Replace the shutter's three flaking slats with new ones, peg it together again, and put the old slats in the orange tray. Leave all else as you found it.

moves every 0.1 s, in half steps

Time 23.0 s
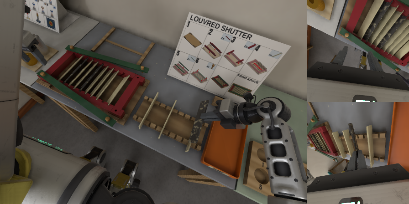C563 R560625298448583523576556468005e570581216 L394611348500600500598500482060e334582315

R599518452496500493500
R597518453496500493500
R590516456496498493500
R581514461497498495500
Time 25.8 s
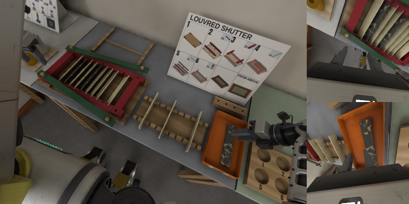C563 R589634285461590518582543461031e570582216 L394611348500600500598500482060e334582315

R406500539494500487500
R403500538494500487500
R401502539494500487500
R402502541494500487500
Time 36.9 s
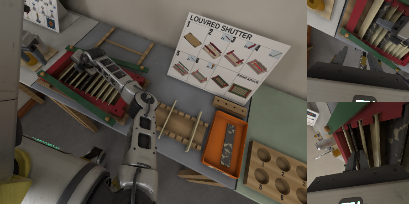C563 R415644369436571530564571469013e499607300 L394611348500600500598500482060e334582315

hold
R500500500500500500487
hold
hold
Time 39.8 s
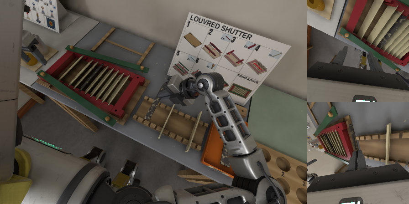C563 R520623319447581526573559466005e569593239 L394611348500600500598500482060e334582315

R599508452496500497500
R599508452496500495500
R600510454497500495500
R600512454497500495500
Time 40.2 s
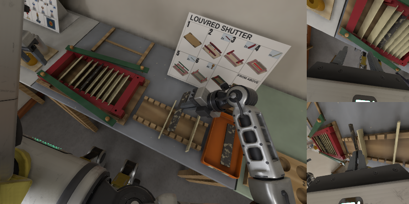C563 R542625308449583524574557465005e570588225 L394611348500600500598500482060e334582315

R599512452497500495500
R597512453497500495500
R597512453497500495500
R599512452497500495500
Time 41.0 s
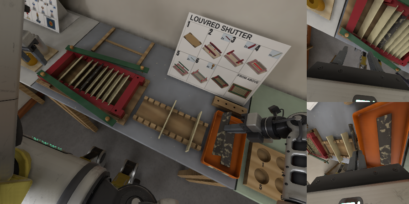C563 R583630288454586522578551463005e569583215 L394611348500600500598500482060e334582315

R535504485
R515502495
hold
R500500500
hold
R500502500
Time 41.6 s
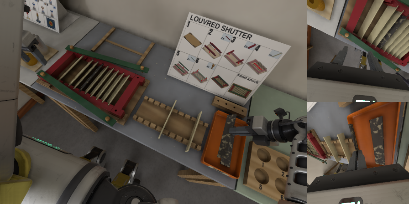C563 R586630287455586522578550463005e569584216 L394611348500600500598500482060e334582315

R500510500
R500522500
R498540501
R497554499499500498500
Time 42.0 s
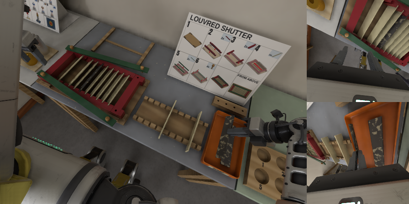C563 R586635287455586522578550463005e569584216 L394611348500600500598500482060e334582315

R499550498
R500536500
R500526500
R500518500500500500527
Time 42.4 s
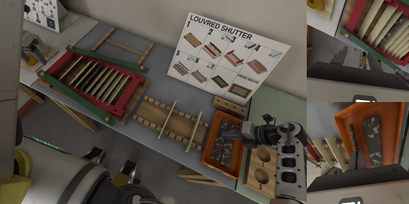C563 R585644287455587521578550463005e569586217 L394611348500600500598500482060e334582315

R500510500
R502500499
R507486496
R513474494
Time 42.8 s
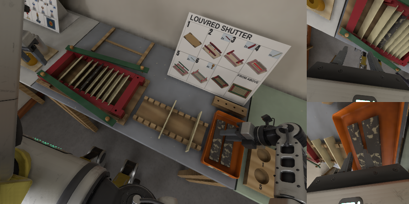C563 R586644287455587521578550463032e569586217 L394611348500600500598500482060e334582315

R516460492
R514448493498500496500
R489458501496500493500
R458476514495500489500
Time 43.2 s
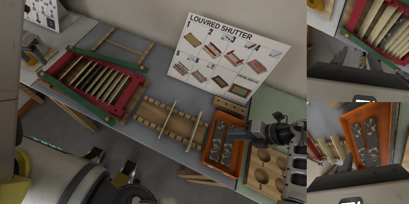C563 R587635286458588520580547462032e569584215 L394611348500600500598500482060e334582315

R431492527490500485500
R412498534490500480490
R402500537490500480500
R402500537490500480500
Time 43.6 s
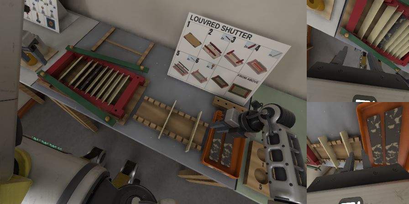C563 R569634292470595514585533459022e569583215 L394611347500600500598500482060e334582315

R402502537490500480500e508516543
R402502537490500480500
R402498537490500480500
R404500536490500480500
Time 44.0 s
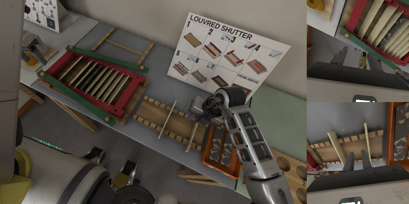C563 R547634301486599506589515458022e570588227 L394611347500600500598500482060e334582315

R410500535490500480500
R421500530492500484500
R443500521495500489500
R464500513496500493500
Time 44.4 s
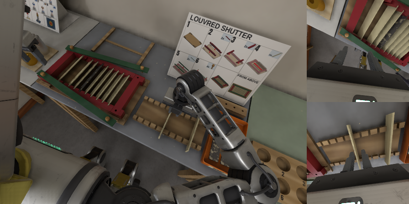C563 R530634307499600500591501458022e568594247 L394611348500600500598500482060e334582315

R483500506
hold
hold
R500508500
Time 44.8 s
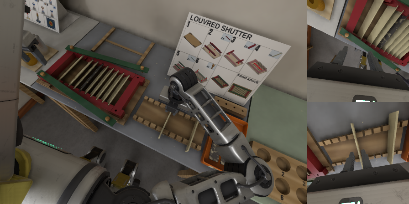C563 R528634308500600500591500457022e567595249 L394611347500600500598500482060e334582315

R501518502
R501528502
R503534501
R501530502
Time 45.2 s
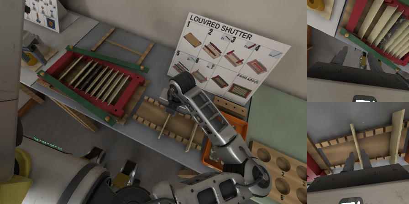C563 R528640308500600499591500457022e567597249 L394611348500600500598500482060e334582315

R500522500502502499500
R500516500
R500512500500500500478
hold
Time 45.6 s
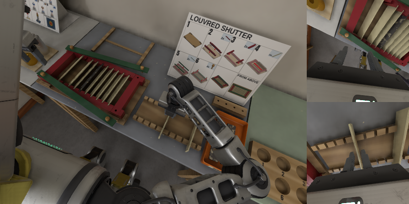C563 R528644308500600500590500457022e567598248 L394611347500600500598500482060e334582315

hold
R500498500
R500494500
R500486500
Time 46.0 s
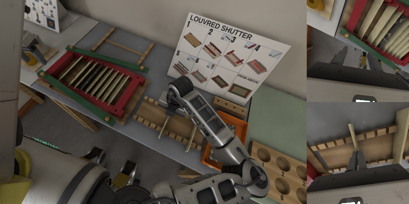C563 R528643308500600500590500457005e567598248 L394611348500600500598500482060e334582315

R500472500
R500450500
R496432502501500502500
R480436510503500505500e498474523
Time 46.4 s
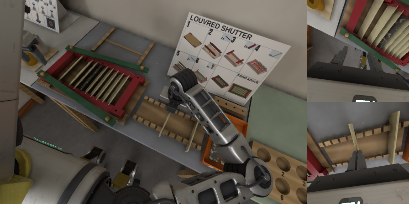C563 R528633308500600501590500457005e567595250 L394611348500600500598500482060e334582315

R461452521502500508500e496472533
R437474535504500513500e484488550
R413488549507500519500e476502561
R402496554508500521500e471510563
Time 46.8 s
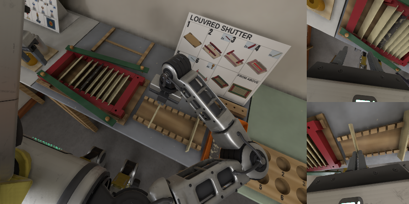C563 R515626316490599504590511457005e564592260 L394611347500600500598500482060e334582315

R398496556509498522500e465518561
R398496556509498522500
R398498556511500522500
R397500554511500522500
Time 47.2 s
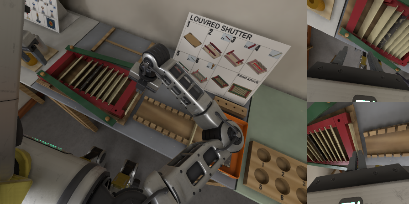C563 R492625328474596510587528459005e555595274 L394611348500600500598500482060e334582315

R397500554510500524500
R398502556510500524500
R401504557511500522500
R400504555511500522500
